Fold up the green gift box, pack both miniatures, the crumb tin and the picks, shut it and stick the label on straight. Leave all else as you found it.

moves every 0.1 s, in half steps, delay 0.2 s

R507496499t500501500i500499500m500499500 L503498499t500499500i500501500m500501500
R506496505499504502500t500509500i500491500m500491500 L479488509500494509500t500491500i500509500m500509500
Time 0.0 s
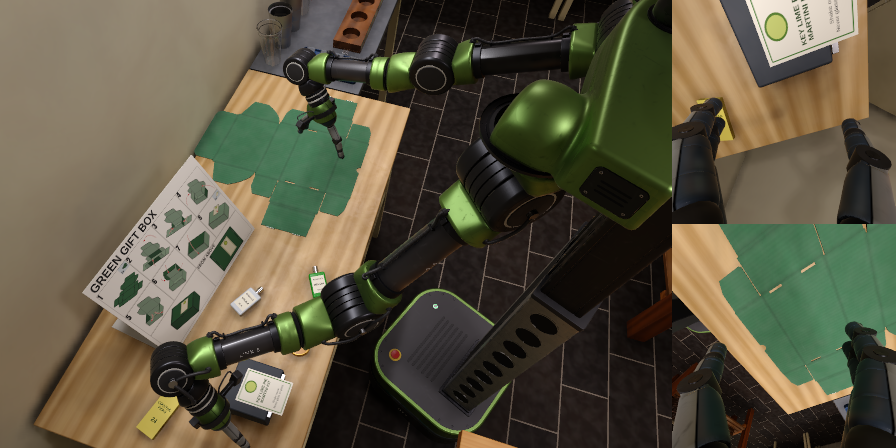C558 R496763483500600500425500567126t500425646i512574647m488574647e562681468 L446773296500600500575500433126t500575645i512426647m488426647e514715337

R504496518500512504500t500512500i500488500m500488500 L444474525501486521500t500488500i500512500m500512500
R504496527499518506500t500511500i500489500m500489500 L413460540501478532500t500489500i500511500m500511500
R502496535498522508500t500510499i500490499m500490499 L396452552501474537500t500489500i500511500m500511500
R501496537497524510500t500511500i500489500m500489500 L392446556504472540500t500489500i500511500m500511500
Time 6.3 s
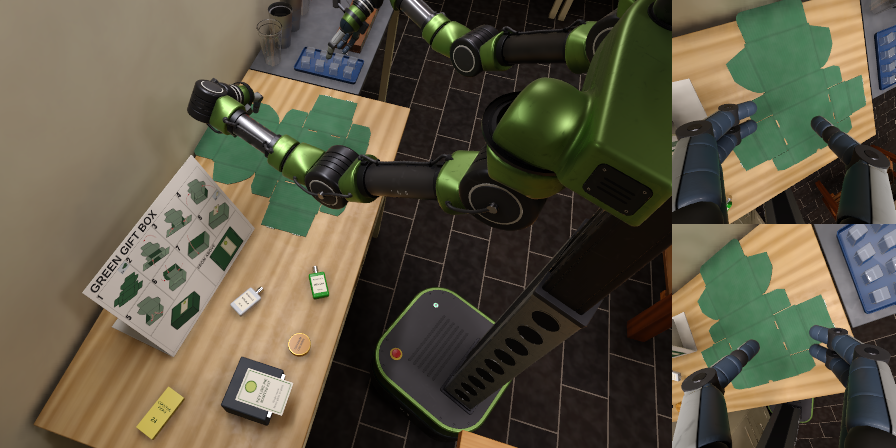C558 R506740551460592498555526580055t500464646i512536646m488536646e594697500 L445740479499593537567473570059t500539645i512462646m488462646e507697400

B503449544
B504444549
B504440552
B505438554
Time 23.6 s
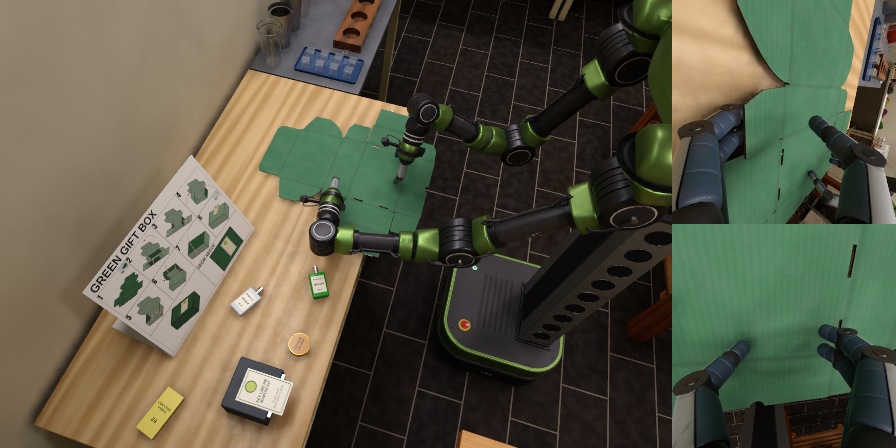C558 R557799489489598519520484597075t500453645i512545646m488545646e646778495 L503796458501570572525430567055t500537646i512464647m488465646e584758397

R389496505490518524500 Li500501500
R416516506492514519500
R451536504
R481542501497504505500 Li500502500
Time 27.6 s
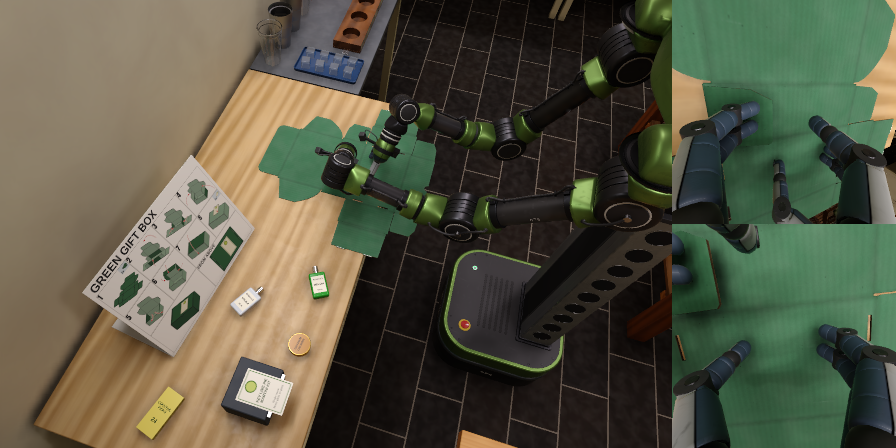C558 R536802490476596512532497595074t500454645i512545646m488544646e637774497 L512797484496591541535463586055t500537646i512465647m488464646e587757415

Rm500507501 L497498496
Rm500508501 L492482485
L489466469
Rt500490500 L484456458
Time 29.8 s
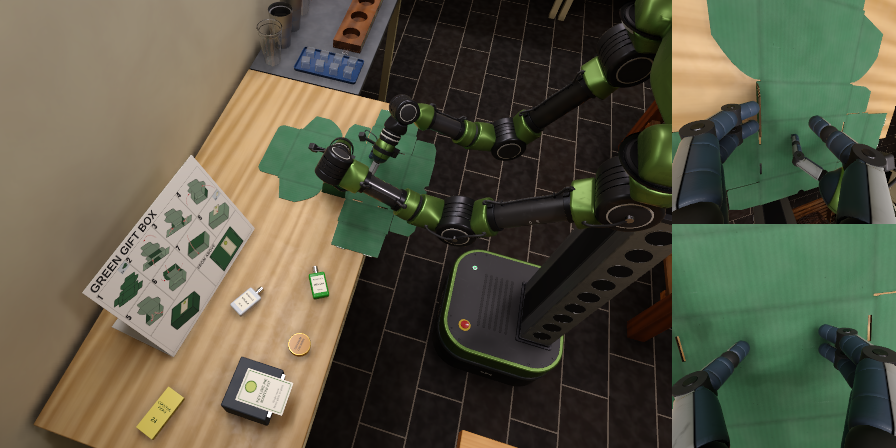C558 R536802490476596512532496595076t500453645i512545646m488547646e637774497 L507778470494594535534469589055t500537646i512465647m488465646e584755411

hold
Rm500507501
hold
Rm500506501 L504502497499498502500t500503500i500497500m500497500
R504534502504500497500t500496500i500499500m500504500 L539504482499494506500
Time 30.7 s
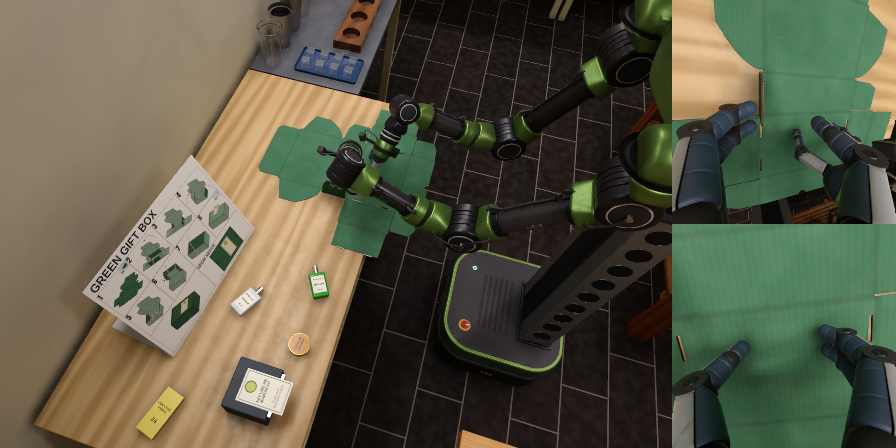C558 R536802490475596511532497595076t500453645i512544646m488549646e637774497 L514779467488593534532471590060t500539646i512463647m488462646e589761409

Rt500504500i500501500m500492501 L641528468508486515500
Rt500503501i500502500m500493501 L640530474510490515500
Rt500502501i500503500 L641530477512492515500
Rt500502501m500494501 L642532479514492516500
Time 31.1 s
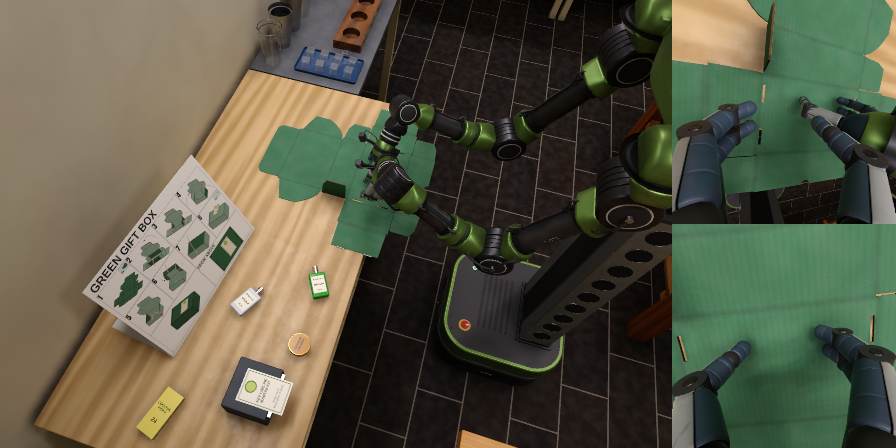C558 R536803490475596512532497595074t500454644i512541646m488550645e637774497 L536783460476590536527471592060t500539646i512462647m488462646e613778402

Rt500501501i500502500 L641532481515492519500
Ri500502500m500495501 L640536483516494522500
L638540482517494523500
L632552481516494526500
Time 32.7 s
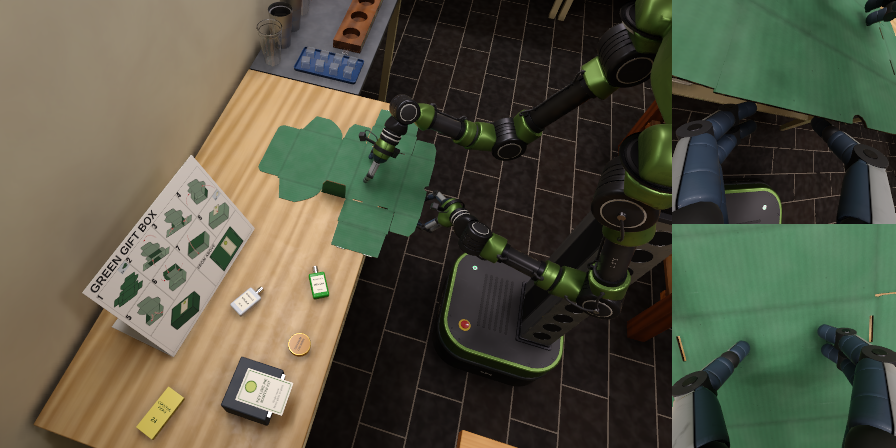C558 R536802490475596511532497595077t500453645i512544646m488549645e637774497 L576818459440565547528463588060t500539646i512462647m488462646e678782374

L496478503498494495500
L495454504496488491500
L492434507492482489500
L492426507489476490500
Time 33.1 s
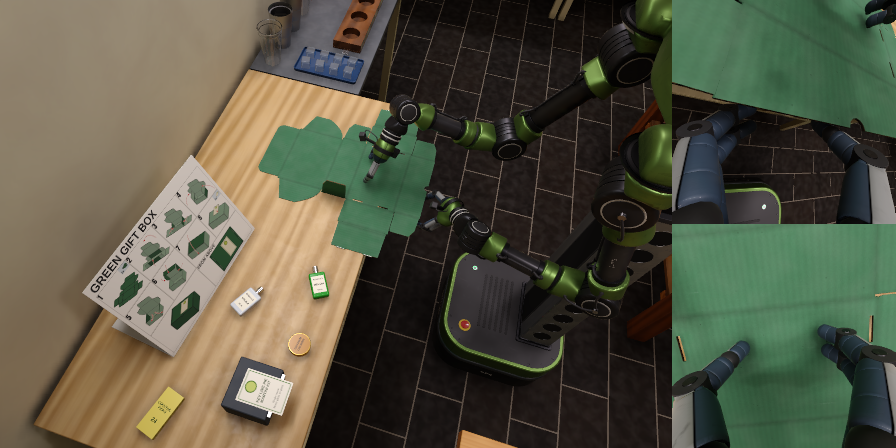C558 R536802490475596511532497595077t500453645i512544646m488549645e637774497 L575816460440566546527463589060t500539646i512462647m488462646e677782375

L485424510484470496500
L482422513478464502500t500502500
L473426517474464507500t500503500
L465430520469466511500t500504500
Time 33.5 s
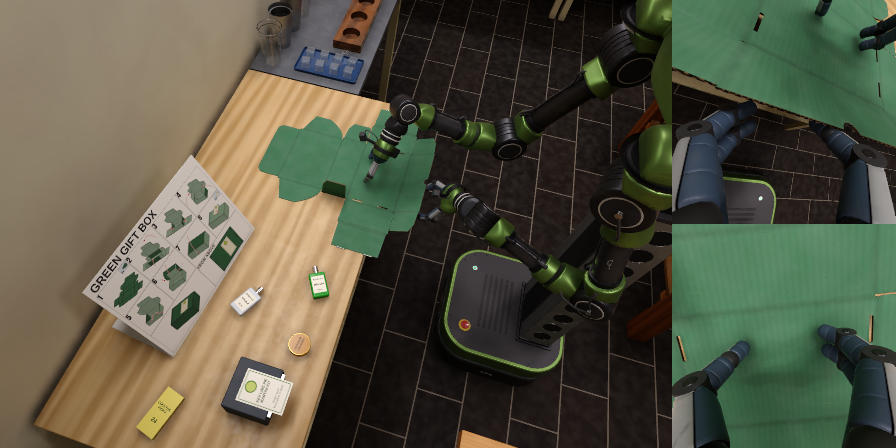C558 R536802490475596511532497595076t500453645i512544646m488549645e637774497 L575805460439572533514469594058t500537646i512462647m488462646e674782373

L455436522464470513500
L449442523460476513500t500504500
L441454526457484509500t500504500
L431466527454494505500t500504500
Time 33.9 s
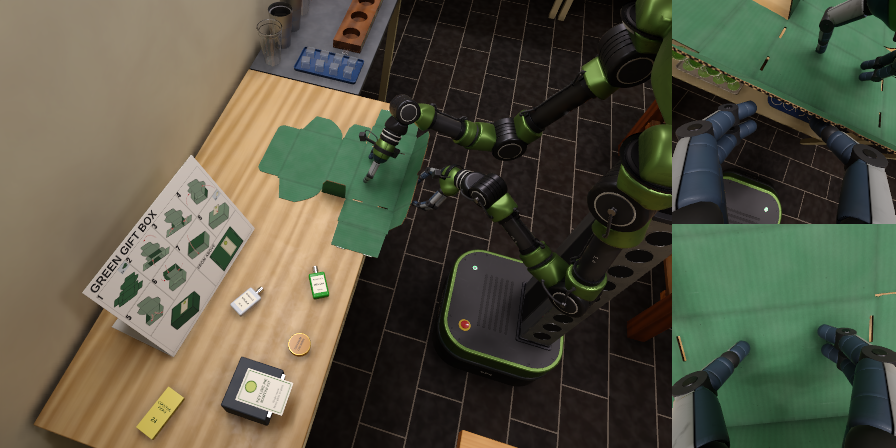C558 R536802490475596511532497595076t500453645i512544646m488549645e637774497 L569795462431572509499487599059t500538646i512462647m488462646e663785377

L427482527455504499500
L424494528456510493500
L425506526457516487500t500503500
L429514524462520482500
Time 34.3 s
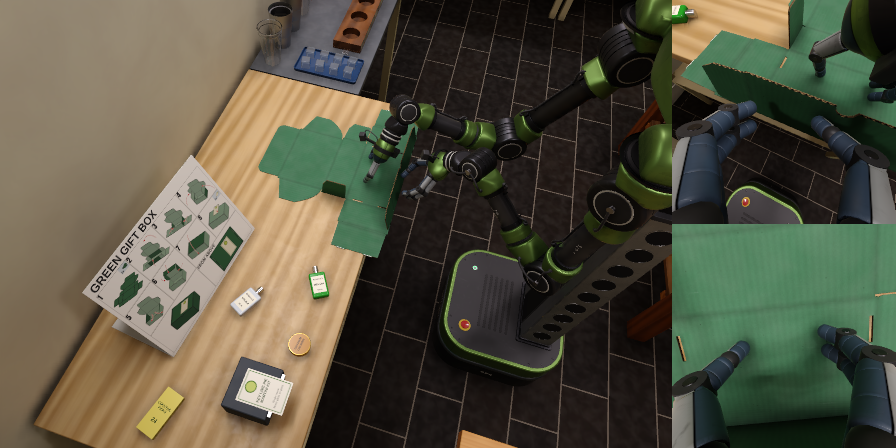C558 R536802490475596511532497595077t500453645i512544646m488549645e637774497 L560790466429570490496511599060t500539645i512462647m488462646e650787392

L446514517473516486500
hold
hold
L486510502496500498500
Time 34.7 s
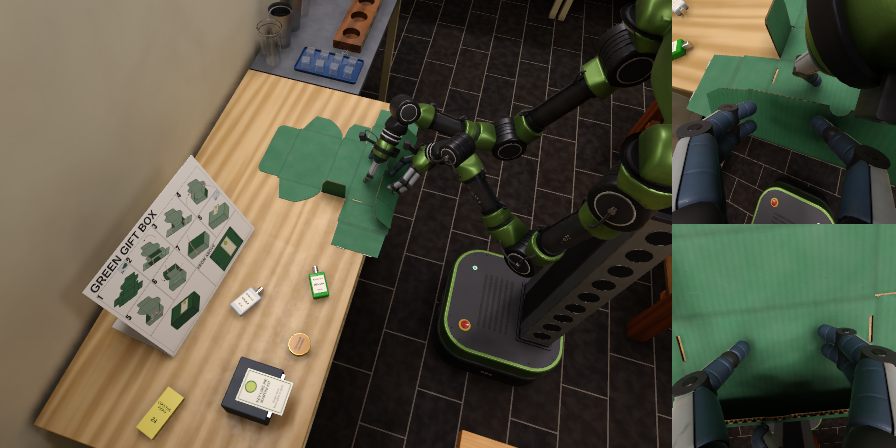C558 R536802490475596511532497595077t500453645i512544646m488549645e637774497 L551791469433572483507529595059t500538645i512462647m488462646e638785404

L487510500t500505501
Lt500506501
Lt500506502
L500504496505492503500t500515501i500492500m500493500
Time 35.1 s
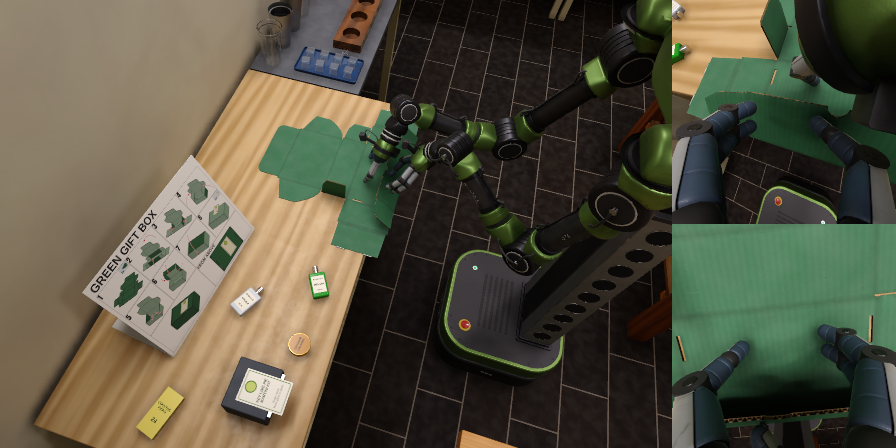C558 R536802490475596511532497595077t500453645i512544646m488549645e637774497 L550791469434573483509530595058t500537644i512462647m488462646e637784406

L522498489517484507500t500517501
L542494481527478509500t500518500
L559496474535478507500t500515500m500497500
R504532502501500498500 L565500466537484503500
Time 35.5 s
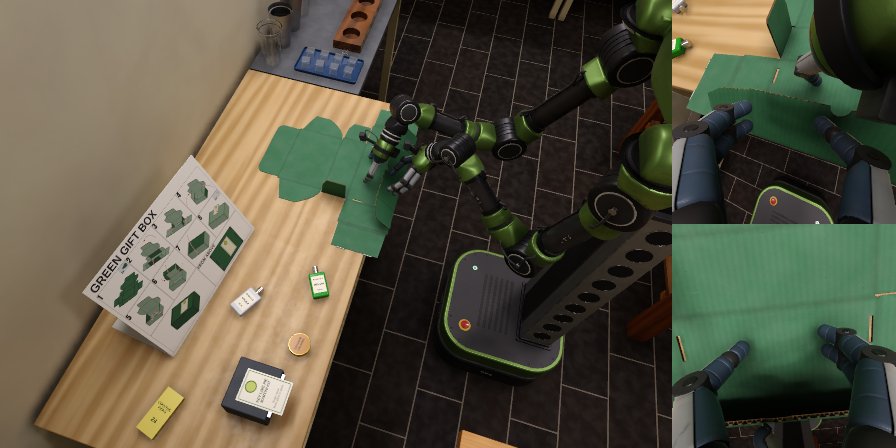C558 R536802490475596511532497595077t500453645i512544646m488549645e637774497 L552790468433573484505525597072t500546646i512456647m488457646e638785404

L564508459538488500500t500504500
L559518452539492495500t500499500
L551524441538492493500t500497500
L536528422536492487500t500495500
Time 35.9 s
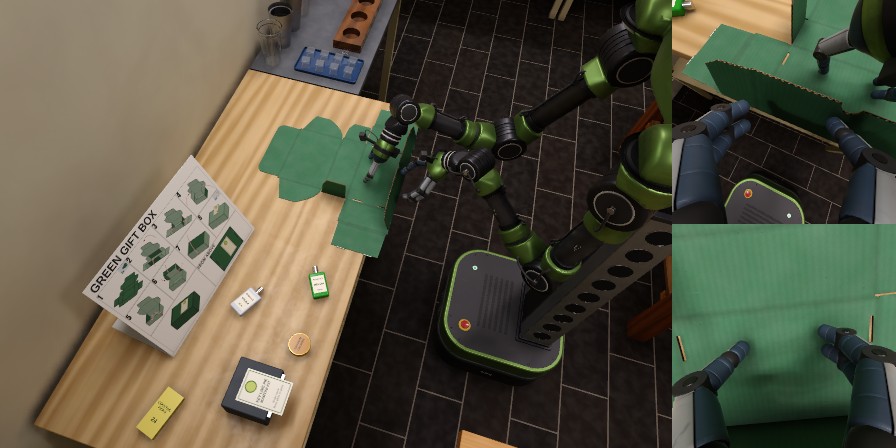C558 R536802490475596511532497595077t500453645i512544646m488549645e637774497 L562790463433574493496505600085t500557646i512455647m488455646e649787393

L521530396533494481500t500493500
L501532378532494474500t500493500
L484536376529494466500
L470536380530492464500
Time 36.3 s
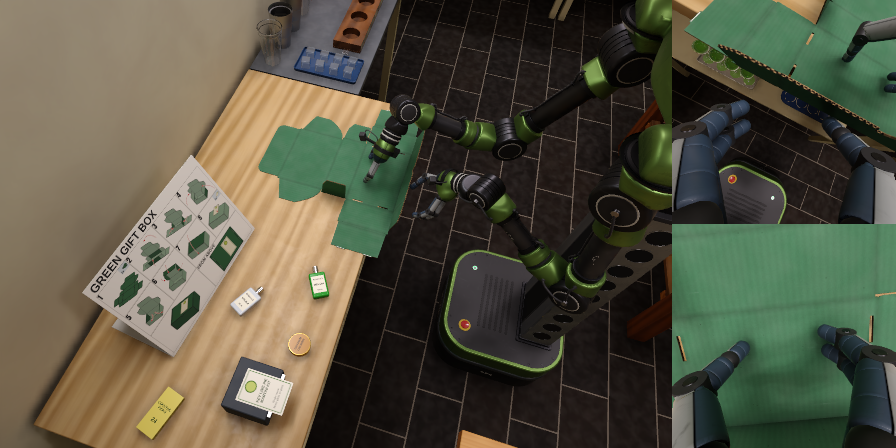C558 R536802490475596511532497595077t500453645i512544646m488549645e637774497 L568795450439579506492486599079t500551646i512455647m488455646e663785379

L461530385533492463500
L460518404532492469500
L462506435531492476500
L460496472527490483500
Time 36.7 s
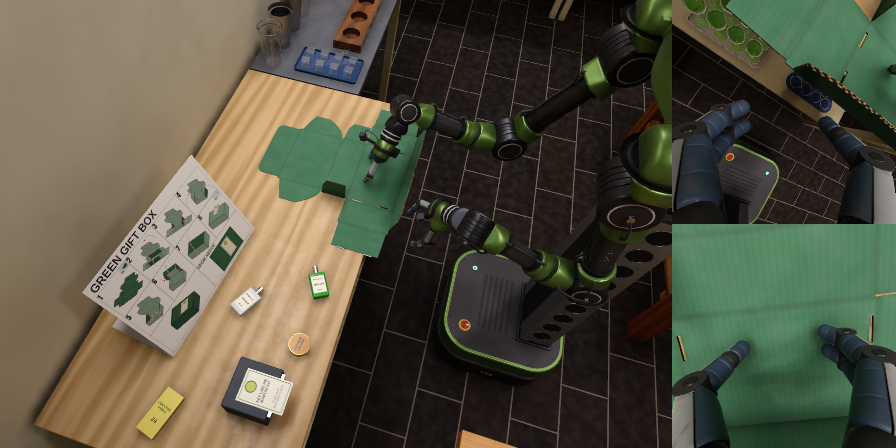C558 R536802490475596511532497595077t500453645i512544646m488549645e637774497 L565801431455587519483471594075t500547646i512455647m488455646e672784384

L451492504525486491500
L441488526523484491500
L437484539517488489500
L441482548510492481500
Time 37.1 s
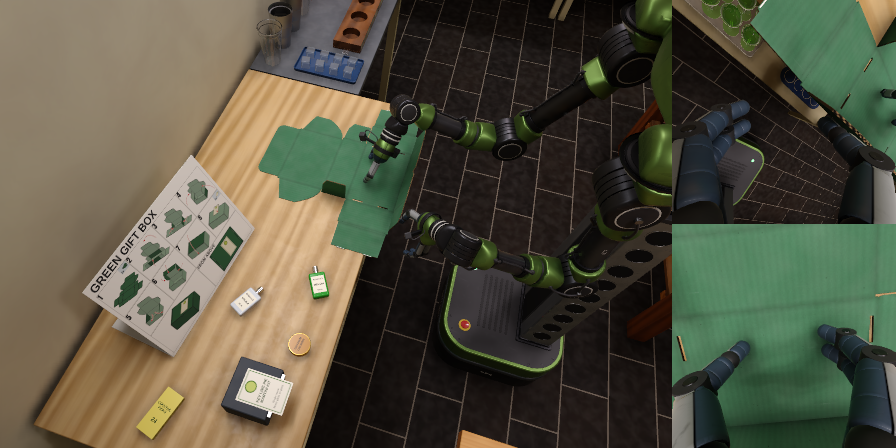C558 R536802490475596511532497595077t500453645i512544646m488549645e637774497 L558800426462587531475458587075t500547646i512455647m488455646e666786389

L447484558503496472500
L458488566495498466500
L468494574490500463500
L484500578481498463500t500502500
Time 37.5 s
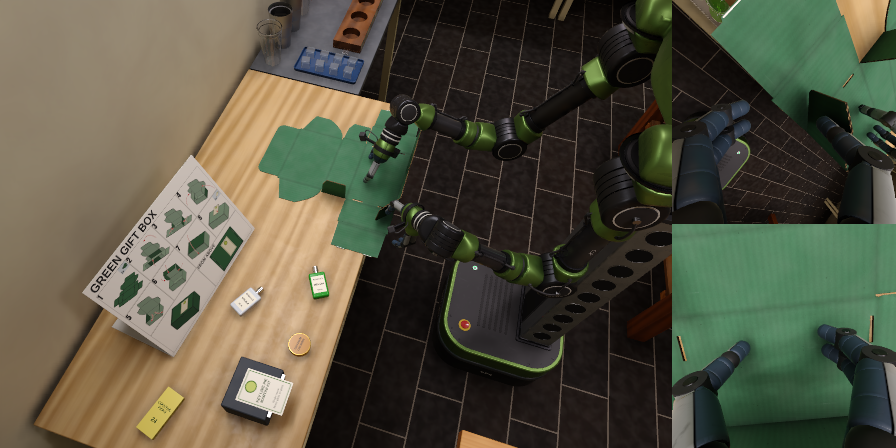C558 R536802490475596511532497595076t500453645i512544646m488549645e637774497 L549797434470589534466457584073t500545646i512455647m488455646e653787390

L498504580474496464500
L516508578470496466500t500503500
L531508570472498467500
L546508558475498471500
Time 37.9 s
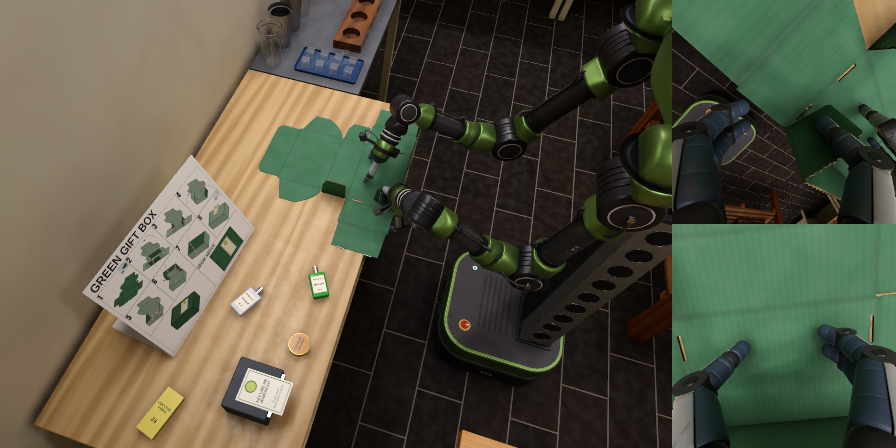C558 R536802490475596511532497595076t500453645i512544646m488549645e637774497 L547798446489596524458474587074t500546646i512455647m488455646e637786394

L558506544475498475500
L554506531479500484500
L536504517487500491500
hold
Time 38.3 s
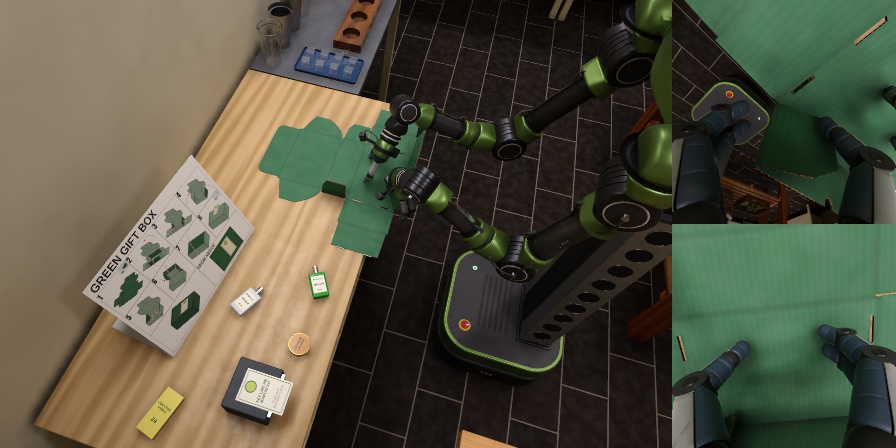C558 R536802490475596511532498595076t500453645i512544646m488549645e637774497 L555799454504599509454494589076t500548646i512455647m488455646e630784400

hold
L489500499505500503500t500499500
L466500491515500510500
L450500478523502517500
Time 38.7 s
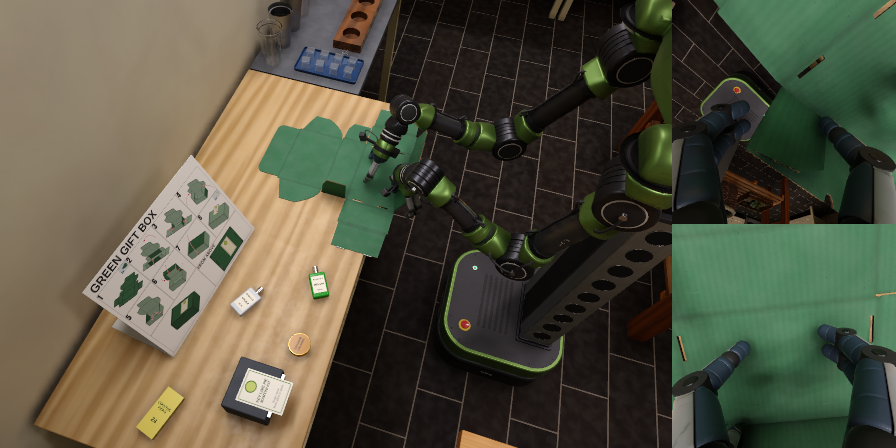C558 R536802490475596511532498595076t500453645i512544646m488549645e637774497 L558799456507600505454498589076t500548646i512455647m488455646e630784401

L443500463526504523500
L449498451525508529500t500499500
L461496441523512534500
L471494435519516537500
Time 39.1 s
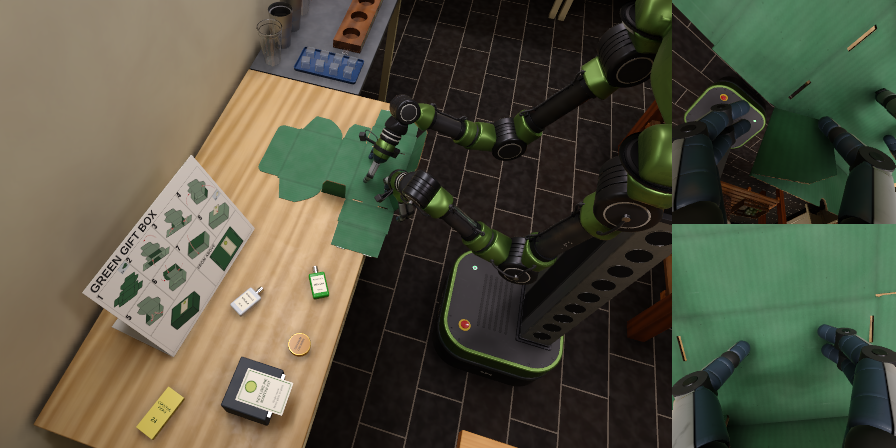C558 R536803490475596511532498595076t500453645i512544646m488549645e637774497 L551799452498598517456484588076t500547646i512455647m488455646e631784399

L479490433516518538500
L485490442512516533500
hold
L495498484503506511500
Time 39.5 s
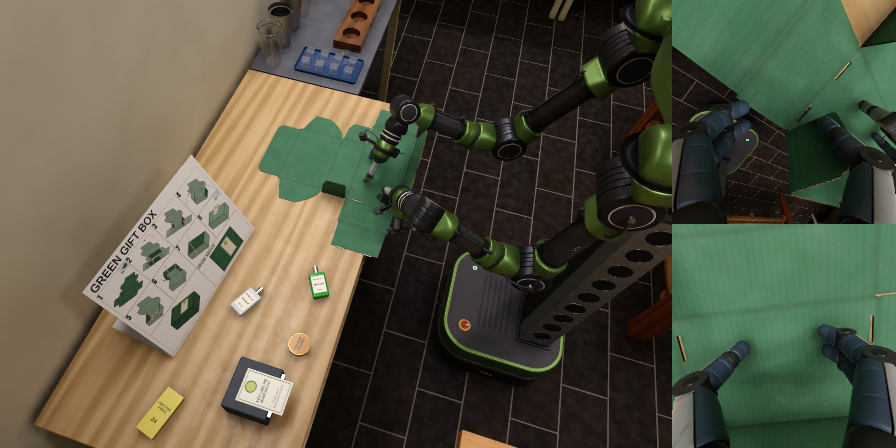C558 R536803490475596511532498595076t500453645i512544646m488549645e637774497 L546798442480594529469466589075t500547646i512455647m488455646e638786393

hold
hold
hold
R504514502t500505501i500496500m500494502 L499478502
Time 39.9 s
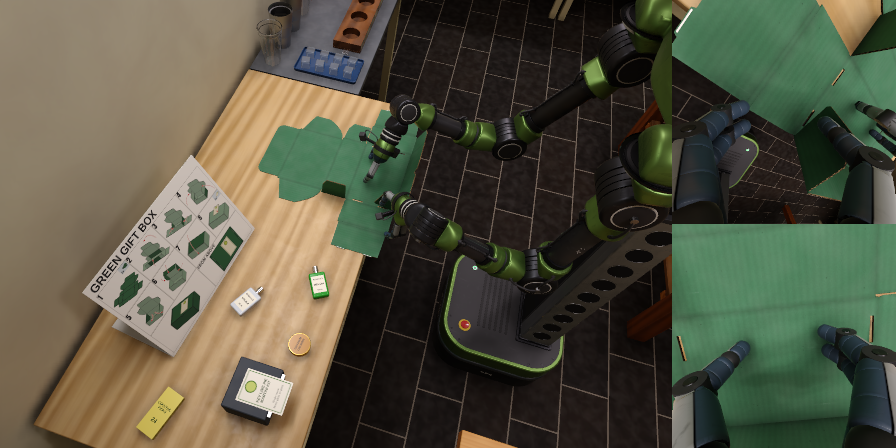C558 R536802490475596511532498595076t500453645i512544646m488549645e637774497 L545797439475591532475462589075t500547646i512455647m488455646e641786392

R503498504t500513500i500490500m500488502 L499456502
R501486512498500499500t500522497i500483498m500481500 L499436502
R498474521495500502500t500529495i500480497m500475498 L503428504498502499500
R496466534490498502500t500525493i500480496m500475496 L517430523492510498500
R496464547486498502500t500491502i500506501m500502501 L531438544485522499500
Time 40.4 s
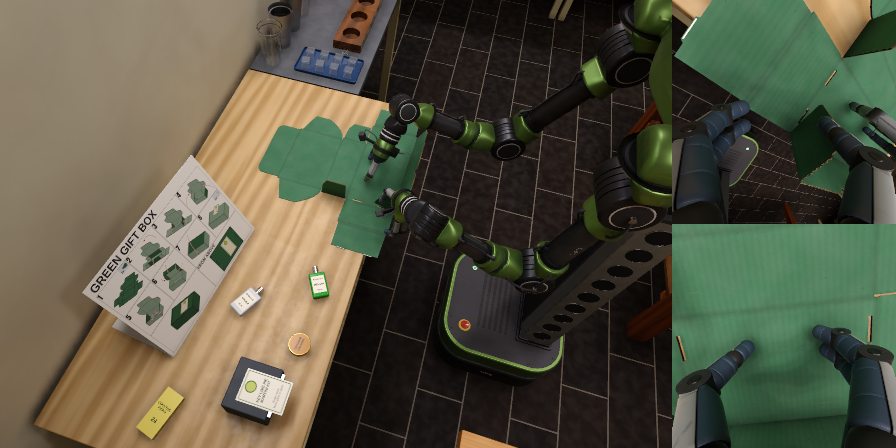C558 R536802490476596511532497595059t500463645i512536646m488543646e637774497 L545792439475591532475462589075t500547646i512455647m488455646e639786392

R492470563482498500500i500512503 L539450559479530498500
R492482554484498501500t500482505 L530466550482526500500
Rm500505501
R500496513
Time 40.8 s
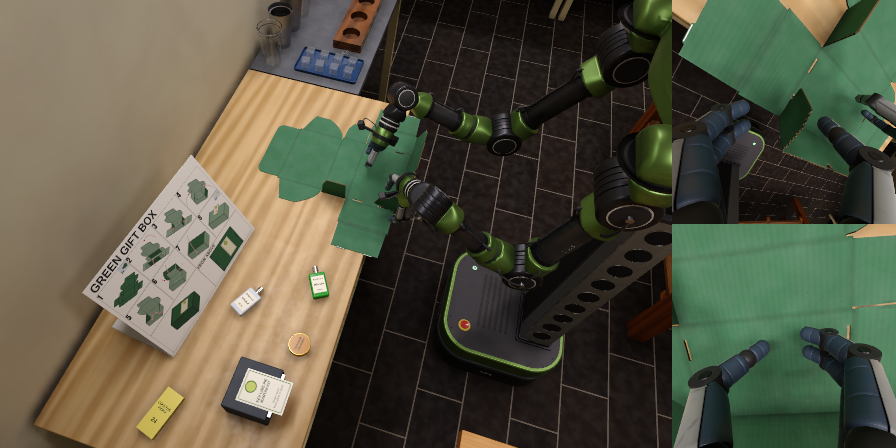C558 R534797497475597504531504595042t500471644i512529646m488531646e635772501 L548781444478594528483468593075t500547646i512455647m488455646e632785395

R502496501500500500500
hold
hold
R500498513496500500500 L511494510496506500500
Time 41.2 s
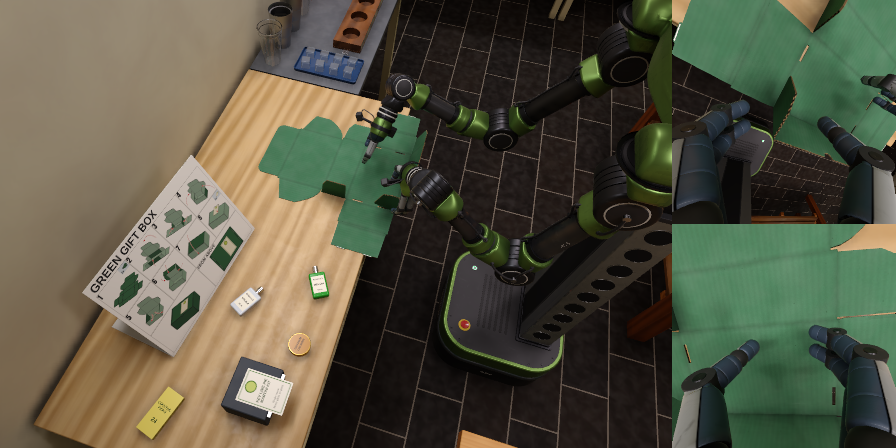C558 R533796501475597500531508595054t500464646i512535647m488535647e634771504 L550779448480595525489473596075t500547646i512455647m488455646e629784397

R498494530491498500500 L517488523489512499500
R497488557486498502500 L527482543483520498500
R497482575480498503500 L529484560475528496500
R498478589477498506500 L526494575471532496500
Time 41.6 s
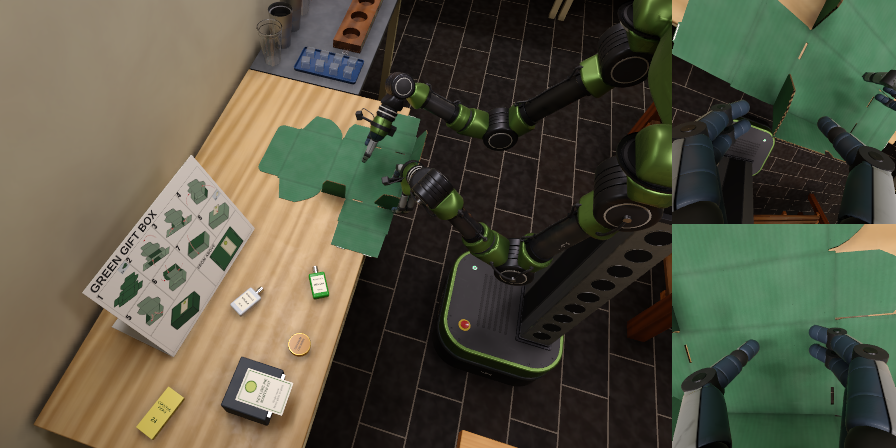C558 R533796503475597498531509595055t500464646i512535647m488536647e633771505 L551779449481595523492475596075t500547646i512455647m488455646e628783398

R500474595474498507500 L518508582468534497500
R502470596473500508500 L509530582467534498500
R504468595475500509500 L500548577467534498500
R507464594476500512500 L493560564469536499500
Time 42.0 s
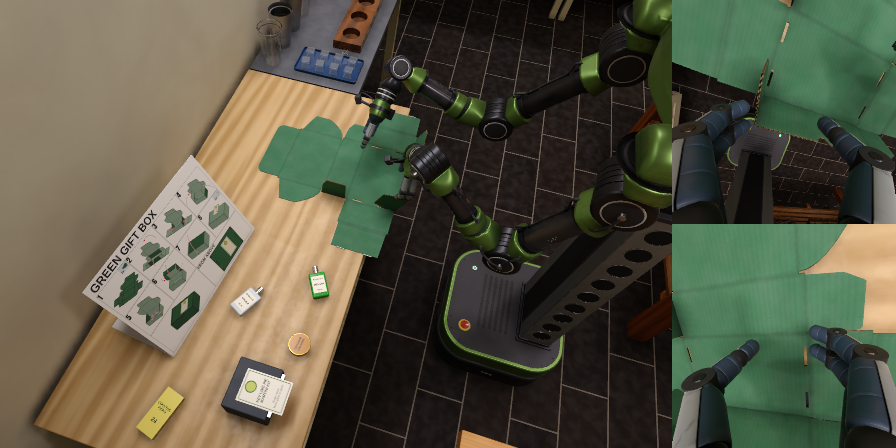C558 R532793515473595487529521593055t500464646i512535647m488536647e631768513 L555778459486598511507490599075t500547646i512455647m488455646e621780406

R511464591477500513500 L490566549470536500500
R513460591479502514500 L490564533474538502500
R517460588481502515500 L492562520478536502500
R519458589480502517500 L494562511487526502500
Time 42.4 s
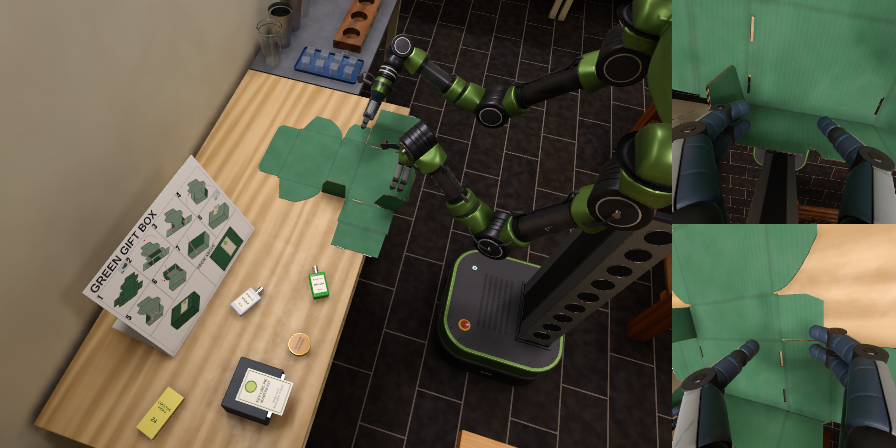C558 R533787530468591473527536589055t500464646i512535647m488536647e630764523 L554786470487599496526508596075t500547646i512455647m488455646e616777414

R520462583481502515500 L498562504
R514470559487502511500 L500548500
R508482531
hold
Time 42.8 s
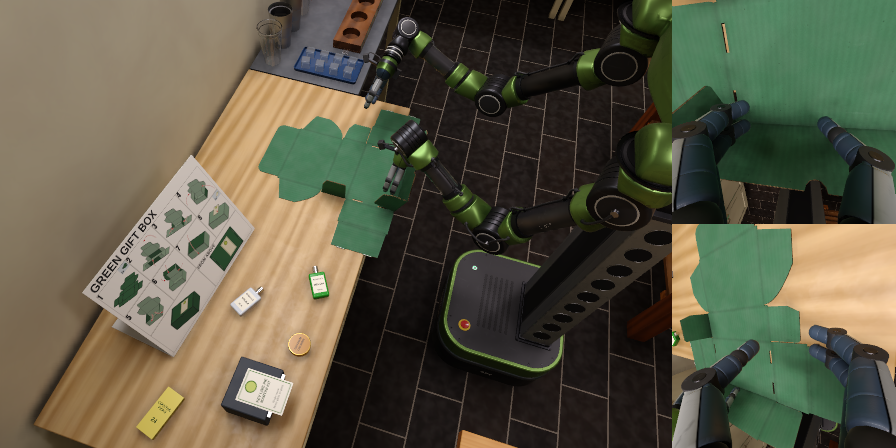C558 R535781545460584464525548584055t500464646i512535647m488536647e632761532 L553797473485598488541517590075t500547646i512455647m488455646e616776416

hold
L502500496500500500500
hold
hold
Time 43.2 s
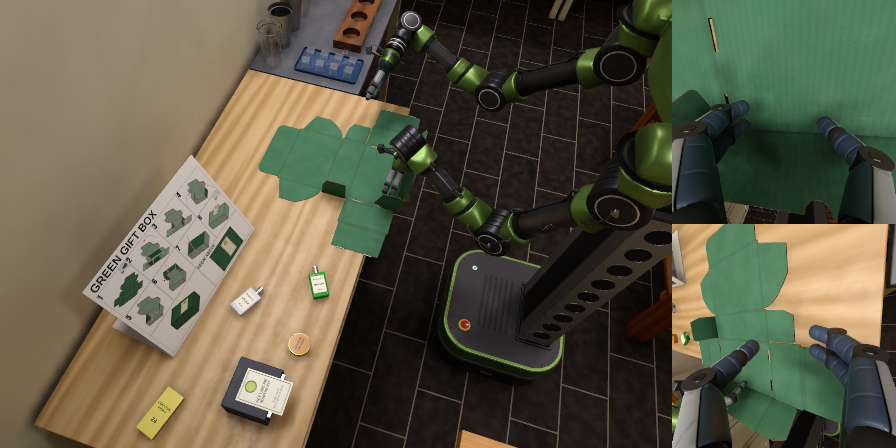C558 R536779549458582462524551583055t500464646i512535647m488536647e632760534 L553800473485598488542517589075t500547646i512455647m488455646e617777416

hold
R503498495 L504496497
L505496496
R501498494
hold
R502498496
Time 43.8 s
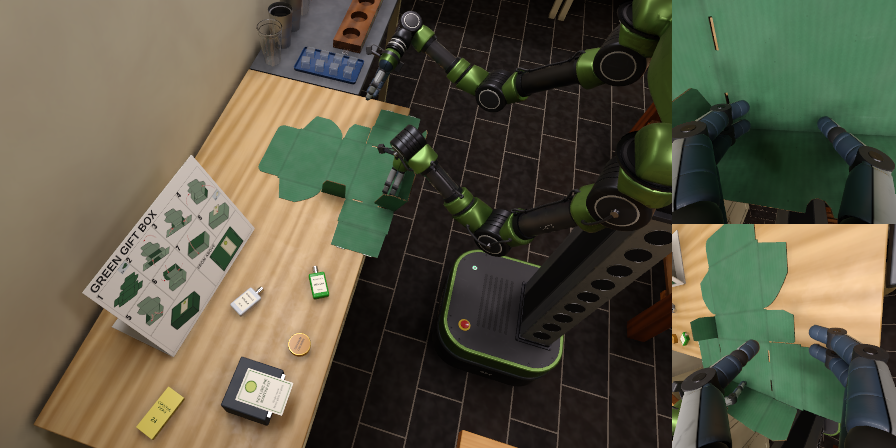C558 R536779549458582462524551583055t500464646i512535647m488536647e632760534 L553800473485598488542517589075t500547646i512455647m488455646e618777416

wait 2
L499504497
L498510499
L498516499
L498518499
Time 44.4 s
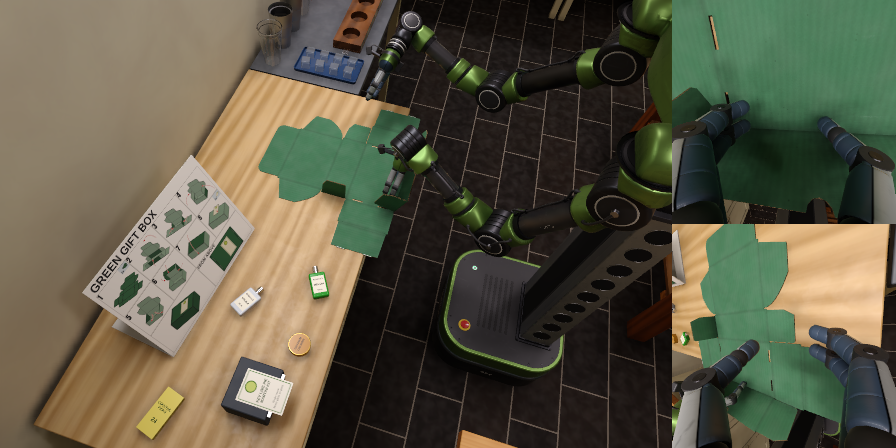C558 R536779549458582462524551583055t500464646i512535647m488536647e632760534 L553800473485598488542517589075t500547646i512455647m488455646e618777416

L499516497
hold
Lt500501500
hold
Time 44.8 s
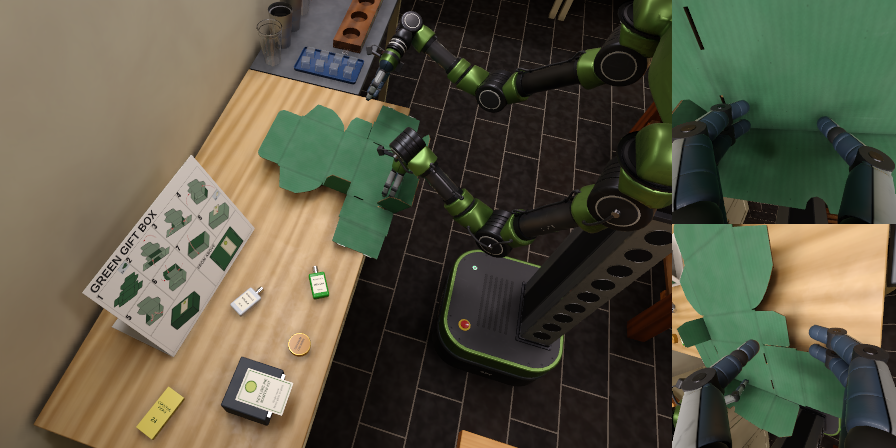C558 R536779548458582462524551583055t500464646i512535647m488536647e632760534 L553802473485598489542517589074t500546645i512455647m488455646e618777415

L499502497
hold
R495520493491498500500
R481558485477494501500
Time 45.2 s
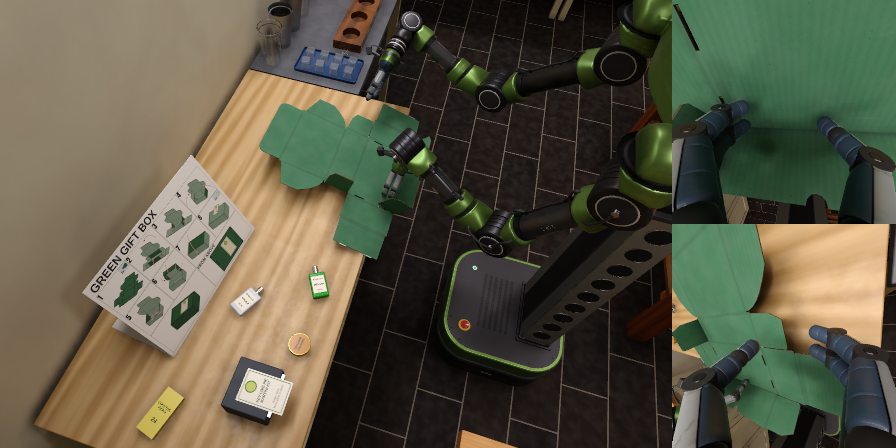C558 R536779548458582462524551583055t500464646i512535647m488536647e632760534 L553803473485598489542517589075t500547645i512455647m488455646e618777415

R471588474465492502500
R465596464463492501500
R469576452470494500500
R473546440483496502500
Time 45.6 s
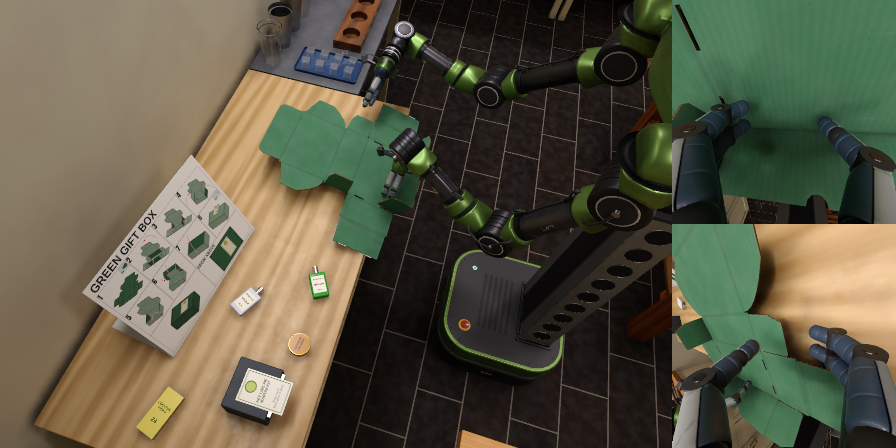C558 R533788546459576450521561576055t500464646i512535647m488536647e630758535 L553803473485598489542517589075t500547645i512455647m488455646e618777415

R475522431492498503500 Lt500501501
R478508425496500503500
R482502436 L496488500
R490502459 L486462502501498503500
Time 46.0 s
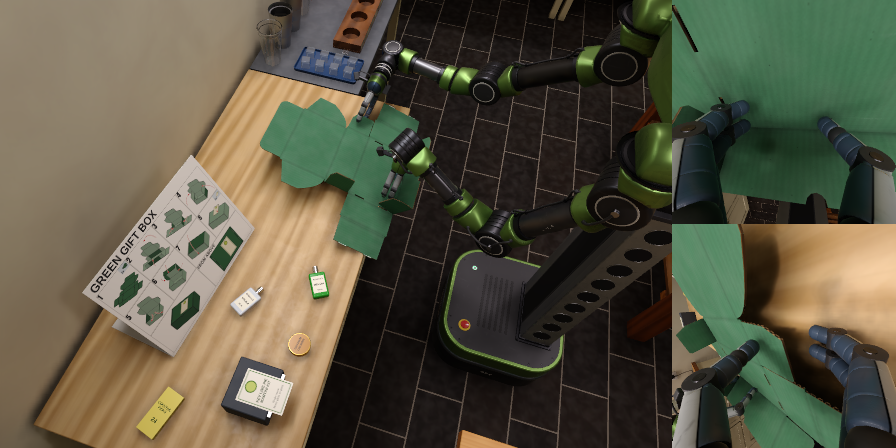C558 R528796537459570441519569570055t500464646i512535647m488536647e626754535 L553803473485598489542517589075t500547646i512455647m488455646e618777415

L470450509506494505500
L452460518516486513500t500499500
L445484523522482518500
L446504521526482520500
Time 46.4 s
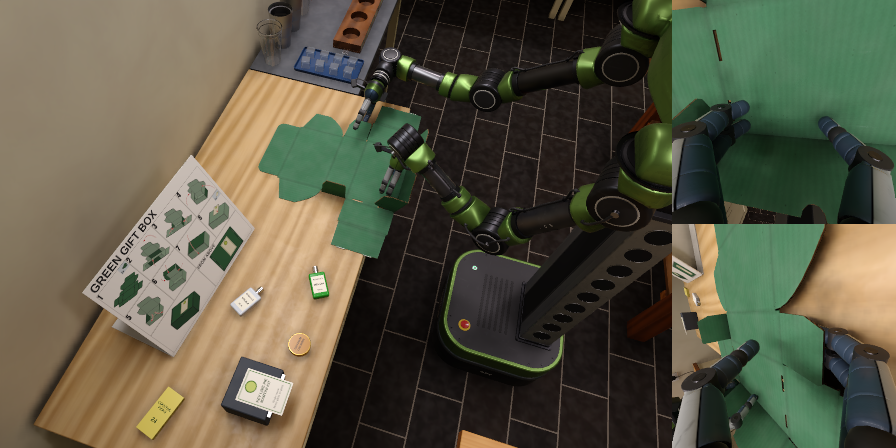C558 R526797530459570441519569569055t500464646i512536647m488536647e626757531 L549798474484598490540516590076t500548646i512455647m488455646e616776416

L458520516520486517500
Ri500499499 L475534509512490511500
L489542503
L498542499
